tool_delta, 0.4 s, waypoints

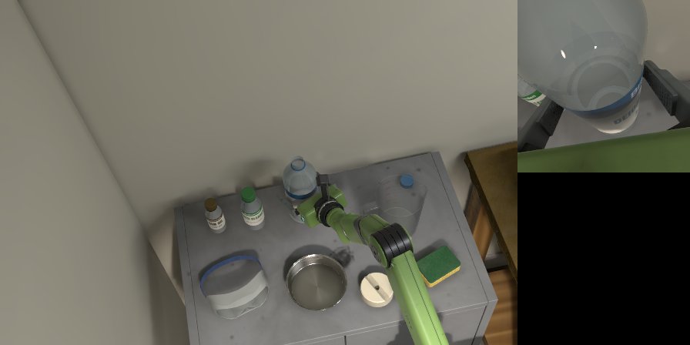R -82 1505 945, -48 43 76, 84 0 54, 104. Camera 1605, -10 83 55, 99 12 0

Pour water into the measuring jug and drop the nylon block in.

R500500500500500500470
